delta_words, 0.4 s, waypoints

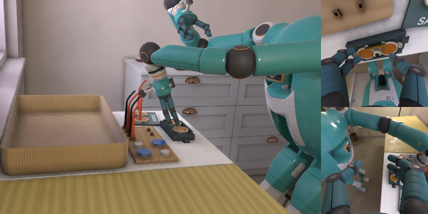R 150 99 1337, 43 44 -79, -89 5 -46, 59, tips 0 -39 145, 12 38 146, -12 38 146. L 70 372 1177, 39 92 7, -1 -7 100, 72, tips 0 43 146, 12 -52 146, -12 -40 147. Base. Camera 432, 2 28 96, 100 -7 0

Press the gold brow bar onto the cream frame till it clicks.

R right 1 up 1 tipaway 0 open 1t500500500i500500500m500500500 L right 1 up 16 near 5 tipaway 2 cw 15 tipleft 5 close 10t500494499i500508500m500505499 B500500500
